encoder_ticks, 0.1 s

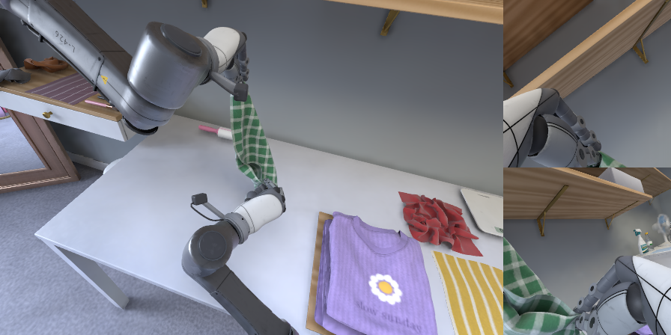R joints 21 20 -56 122 -58 -98 121, 588 -118 243, 88 14 -45, 34 -84 42, 0, tips 18 45 134, 27 55 136, 5 47 132, -11 52 131. L joints 116 46 -101 131 29 -92 121, 660 -9 478, 65 -1 -76, -76 0 -65, 0, tips 17 -42 135, 26 -54 136, 8 -55 136, -11 -52 131. Torso joints 712. Base. Camera 198 -170 673, 71 17 -69, 31 -95 8
2284,2277,1407,3433,1388,935,3428,0,18,45,134,27,55,136,5,47,132,-11,52,131,3363,2566,901,3539,2381,998,3427,0,17,-42,135,26,-54,136,8,-55,136,-11,-52,131,712,0,0,2048

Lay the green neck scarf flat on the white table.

2283,2330,1432,3473,1432,963,3379,1,23,84,112,18,29,123,5,40,127,-11,52,131,3363,2566,901,3539,2381,997,3426,0,23,-86,111,18,-29,123,5,-39,128,-11,-52,131,712,0,0,2048
